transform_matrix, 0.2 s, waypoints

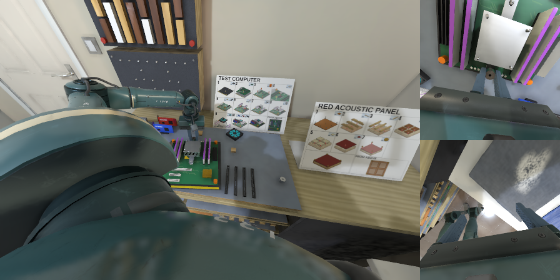R 362 -380 216, 0 0 -100, 0 -100 0, 110. L 377 476 76, 1 0 -100, -73 69 -1, 19. Base. Head 46 44. Camera 86 59 555, 50 51 -70, 72 -69 0
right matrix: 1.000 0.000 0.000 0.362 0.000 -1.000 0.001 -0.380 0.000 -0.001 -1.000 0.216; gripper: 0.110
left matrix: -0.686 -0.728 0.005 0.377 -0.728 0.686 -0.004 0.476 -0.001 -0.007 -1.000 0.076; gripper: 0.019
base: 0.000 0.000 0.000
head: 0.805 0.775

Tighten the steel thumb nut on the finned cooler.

right matrix: 1.000 0.000 0.000 0.361 0.000 -1.000 0.001 -0.380 0.000 -0.001 -1.000 0.216
left matrix: -0.939 -0.344 0.010 0.377 -0.344 0.939 -0.001 0.476 -0.009 -0.005 -1.000 0.077; gripper: 0.000
head: 0.802 0.775
